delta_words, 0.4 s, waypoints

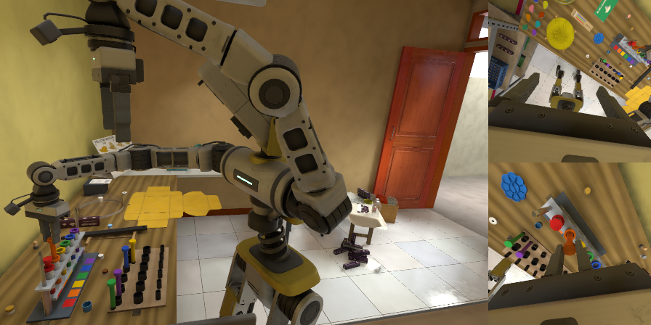R -556 484 735, 0 100 1, -98 -1 22, 23. L -210 81 454, 0 100 0, -56 0 83, 110. Base. Camera 693, 2 27 96, 100 -7 0

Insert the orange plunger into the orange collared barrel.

R down 47 away 1 tipaway 0 close 10 L left 1 tipaway 0 B500500500
